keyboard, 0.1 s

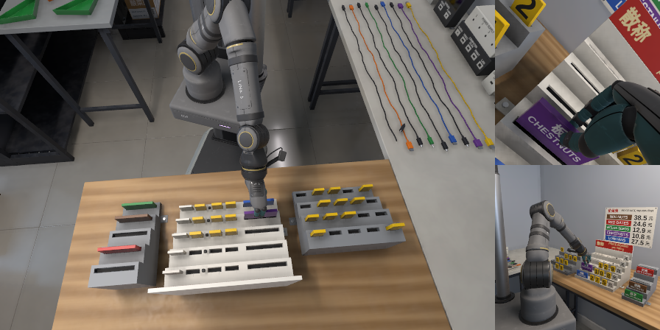R 25 707 219, 0 99 -16, 4 -16 -99, 0, tips 14 32 105, 14 48 105, 5 38 53. Base. Camera 1625, -1 89 46, 100 1 0

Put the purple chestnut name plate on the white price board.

> f2
